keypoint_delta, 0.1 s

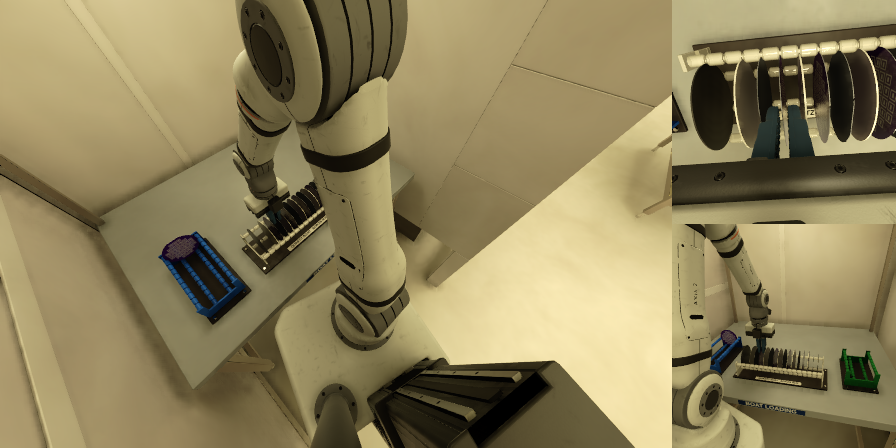R -185 561 388, -1 100 -1, 68 2 73, 8. Camera 682, 0 84 55, 100 0 0

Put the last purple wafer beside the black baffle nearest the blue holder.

R500497500497500497503500504
